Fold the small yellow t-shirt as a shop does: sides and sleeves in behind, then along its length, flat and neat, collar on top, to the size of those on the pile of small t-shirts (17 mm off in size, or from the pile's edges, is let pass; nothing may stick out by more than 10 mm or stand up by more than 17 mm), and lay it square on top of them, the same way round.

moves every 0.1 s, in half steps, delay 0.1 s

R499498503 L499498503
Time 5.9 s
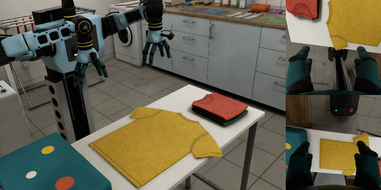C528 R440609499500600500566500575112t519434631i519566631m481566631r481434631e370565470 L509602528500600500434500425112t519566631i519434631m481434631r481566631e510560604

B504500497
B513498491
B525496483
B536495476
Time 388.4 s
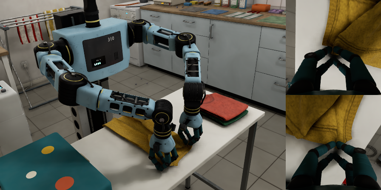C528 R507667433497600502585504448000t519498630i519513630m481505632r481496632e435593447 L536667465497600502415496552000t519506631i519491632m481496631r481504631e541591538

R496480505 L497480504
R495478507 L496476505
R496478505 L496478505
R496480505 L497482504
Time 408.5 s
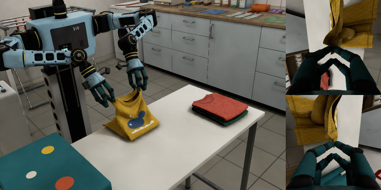C528 R455633493549582470554445437000t519494630i519510631m481505631r481496632e353578497 L489633521522582447446556563000t519505630i519490632m481496631r481504631e501577622

R509498491 L509498491 B495499500
R506500495 L506500495
hold
hold
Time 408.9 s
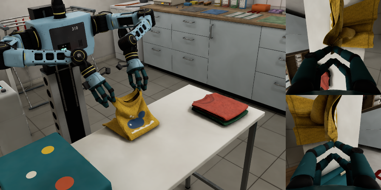C528 R456633492549582470554444437000t519494630i519510631m481505631r481496632e353578498 L489633520522582447446556563000t519505630i519490632m481496631r481504631e499577622

hold
hold
R496498502
hold
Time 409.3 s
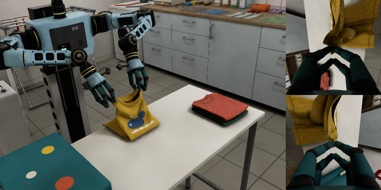C528 R456633492549582470554444437000t519494630i519510631m481505631r481496632e353578498 L489633520522582447446556563000t519505630i519490632m481496631r481504631e499577622

hold
hold
R495502507496500497500 L495502507497500499500
R492504511495500496500 L490504512495500496500
R488508515493500495500 L488508515493500495500
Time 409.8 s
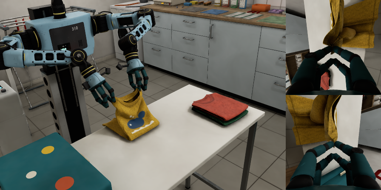C528 R455633492550581469553444437000t519494630i519510631m481505631r481496632e353578498 L489633521523581446446556563000t519506630i519490632m481496631r481504631e500577623

R486510516492500493500 L486510516492500493500
R483514520489500492500 L485514519491500491500
R483516520489500492500 L484516522490500489500
R482518522488500490500 L482518522488500490500
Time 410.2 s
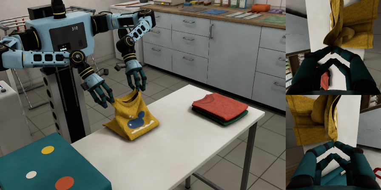C528 R453635494553578465551438440000t519494630i519510631m481505631r481496632e350580497 L487635523526578443449561560000t519505630i519490632m481496631r481504631e500578625

R482520522488500490500 L480520523488500490500
R480522523487500488500 L480524523488500490500
R480526523487500488500 L480526522487500488500
R482528522486500489500 L481526521486500489500
